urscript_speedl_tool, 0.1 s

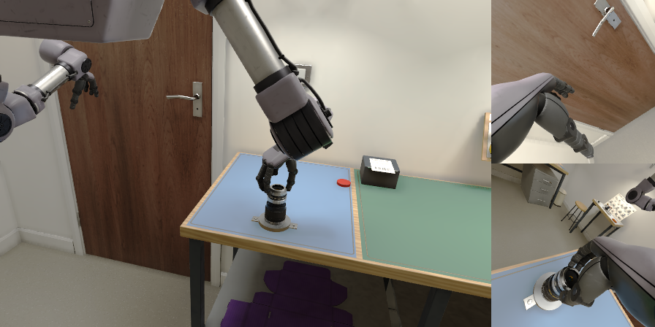R 107 430 821, 0 100 0, -93 0 -37, 46, tips 15 12 125, 23 73 126, 5 74 126, -11 40 66, -27 38 60. L -551 292 1166, -25 94 24, -23 18 -96, 96, tips 15 12 123, 26 -105 124, 5 -106 125, -16 -106 122, -40 -102 103. Base. Camera 544, 2 40 92, 100 -5 0

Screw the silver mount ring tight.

speedl(in_tool([-0.005, -0.001, 0.001, -0.01, 0.00, 0.07]), a=5) # right
rq_move(174) # right
set_thumb([-0.002, 0.054, -0.010]) # right
set_index([-0.001, -0.020, -0.009]) # right
set_middle([0.000, -0.019, -0.009]) # right
set_ring([0.000, 0.000, 0.000]) # right
set_little([0.000, 0.000, -0.011]) # right
speedl(in_tool([0.000, 0.000, 0.000, 0.00, 0.00, 0.00]), a=5) # left
rq_move(0) # left
set_thumb([0.000, 0.000, 0.000]) # left
set_index([0.000, 0.000, 0.000]) # left
set_middle([0.000, 0.000, 0.000]) # left
set_ring([0.000, 0.000, 0.000]) # left
set_little([0.000, 0.000, 0.000]) # left
set_base([0.000, 0.000, 0.00])
